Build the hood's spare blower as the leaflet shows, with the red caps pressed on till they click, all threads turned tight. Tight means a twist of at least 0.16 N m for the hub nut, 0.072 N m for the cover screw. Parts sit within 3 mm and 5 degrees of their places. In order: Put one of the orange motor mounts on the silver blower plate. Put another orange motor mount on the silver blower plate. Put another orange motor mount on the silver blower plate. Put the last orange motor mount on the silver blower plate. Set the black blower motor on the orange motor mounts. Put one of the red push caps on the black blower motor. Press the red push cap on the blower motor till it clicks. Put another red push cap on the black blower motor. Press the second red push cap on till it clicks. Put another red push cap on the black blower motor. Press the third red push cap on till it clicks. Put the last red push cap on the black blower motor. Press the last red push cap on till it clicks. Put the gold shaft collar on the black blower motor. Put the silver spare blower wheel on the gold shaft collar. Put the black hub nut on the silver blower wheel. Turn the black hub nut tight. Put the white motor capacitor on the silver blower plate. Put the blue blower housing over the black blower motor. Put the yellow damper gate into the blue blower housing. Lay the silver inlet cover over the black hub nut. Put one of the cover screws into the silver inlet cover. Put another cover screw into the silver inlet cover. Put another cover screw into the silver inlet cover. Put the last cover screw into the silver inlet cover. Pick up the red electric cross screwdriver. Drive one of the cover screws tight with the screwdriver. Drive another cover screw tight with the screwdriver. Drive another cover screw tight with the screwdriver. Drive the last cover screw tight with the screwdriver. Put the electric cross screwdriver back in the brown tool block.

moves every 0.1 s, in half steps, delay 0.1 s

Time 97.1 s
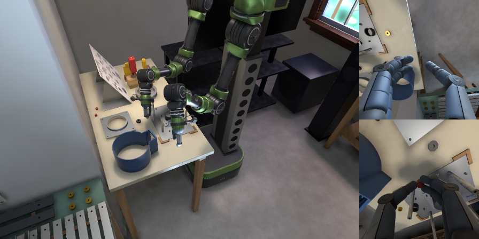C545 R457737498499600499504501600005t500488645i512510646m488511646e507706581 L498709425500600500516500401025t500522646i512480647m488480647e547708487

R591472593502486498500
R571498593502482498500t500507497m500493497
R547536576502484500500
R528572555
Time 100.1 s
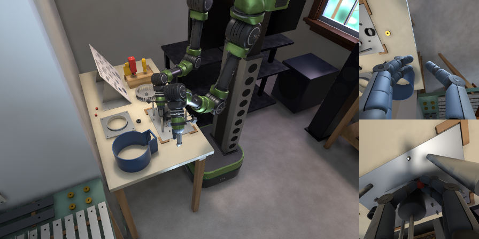C545 R473757516499600504493496600005t500488645i512510646m488511646e523713601 L499709425500600500516500401025t500522646i512480647m488480647e547708487

Rt500499500i500501500m500501500
Rt500498500i500502500m500502500
Rt500496500i500503500m500503500
Rt500495500i500504500m500504500
Rt500492501i500507500m500506500
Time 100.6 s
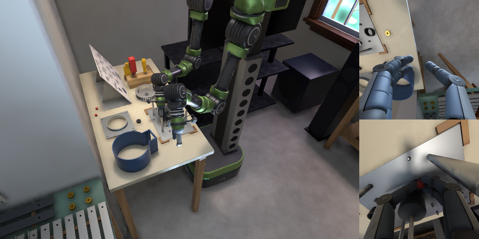C545 R473758516499600504493496600010t500487644i512513646m488514646e523713601 L498709425500600500516500401025t500522646i512480647m488480647e547708487

Rt500491502m500506500
Rt500490502i500503500m500503500
Rt500491502
Rt500492502
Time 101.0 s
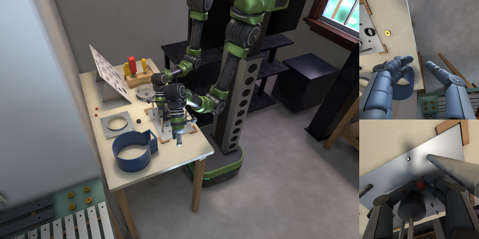C545 R473757517499600504493496600021t500481644i512519646m488519646e523713601 L498709425500600500516500401025t500522646i512480647m488480647e547708487

R502498502t500493502
R502490502
R502482502t500495502
R500476502t500499501
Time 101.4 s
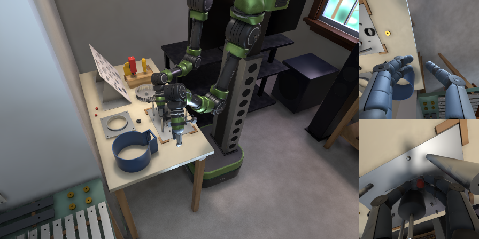C545 R473757517500600504493496600027t500475646i512519646m488519646e523713601 L498709425500600500516500401025t500522646i512480647m488480647e547708487

R500480502t500504499
Rt500506499
hold
hold
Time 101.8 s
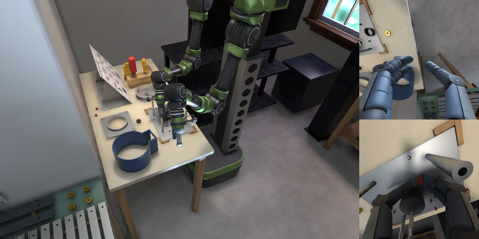C545 R473754517500600505493495600024t500478646i512519646m488519646e522713600 L498709425500600500516500401025t500522646i512480647m488480647e547708487

hold
Rt500504500i500497500m500497500
Rt500505500i500496500m500496500
Rt500505500i500496500m500496500
Rt500505500i500496500m500496500
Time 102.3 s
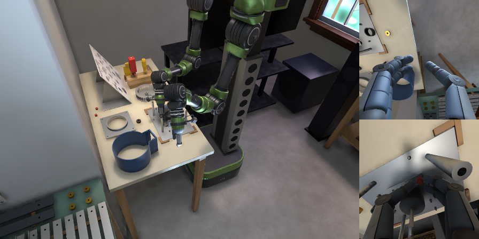C545 R473754517500600505493495600016t500483646i512516646m488516646e522713600 L498709425500600500516500401025t500522646i512480647m488480647e547708487

Rt500505500i500496500m500496500
Rt500505500i500496500m500496500
Rt500505500i500496500m500496500
Rt500505500i500496500m500496500
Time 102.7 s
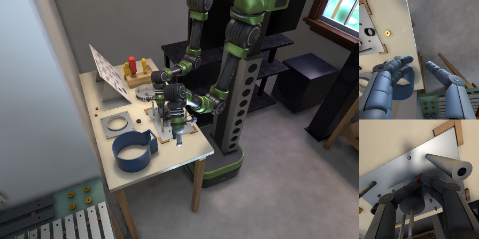C545 R473754517500600505493495600005t500489646i512512646m488512646e522713600 L498709425500600500516500401025t500522646i512480647m488480647e547708487

Rt500505500i500496500m500496500
Ri500496500m500495500
Ri500495500m500495500
R501502504496500499500t500503499i500499500m500499500
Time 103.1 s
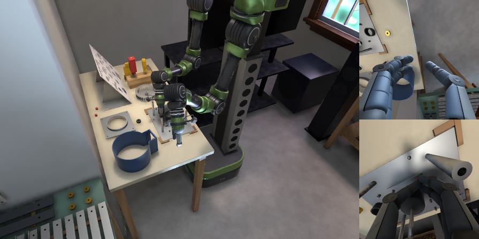C545 R473754517500600505493495600000t500495646i512507646m488507647e522713600 L498709425500600500516500401025t500522646i512480647m488480647e547708487

R501506506492500499500t500507497i500495498m500496498
R501514508490500499500t500511494i500492496m500492496
R501526506t500513494i500491496m500491496
R503534506t500508496i500495498m500495498
